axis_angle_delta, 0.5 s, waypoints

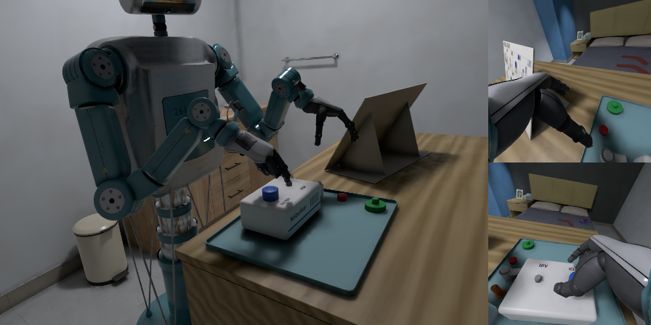R 444 -70 134, 18 49 -85, 94 -35 0, 35, tips 15 12 124, 15 82 126, 7 44 74. L 513 182 162, 35 -33 -88, -69 -72 0, 96, tips 15 12 123, 21 -106 124, 4 -106 125. Base. Camera 783 -711 406, -53 79 -31, 84 53 -8

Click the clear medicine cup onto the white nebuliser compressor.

right position: -4.2 13.6 -2.5; rotation: -0.17 0.02 0.99 26.6; gripper: 3.6; thumb: 0.0 0.0 0.0; index: 0.0 0.0 0.0; middle: 0.0 0.0 0.0
left position: 2.2 -0.1 2.2; rotation: 0.05 0.06 -1.00 9.1
base: 0.0 0.0 0.0
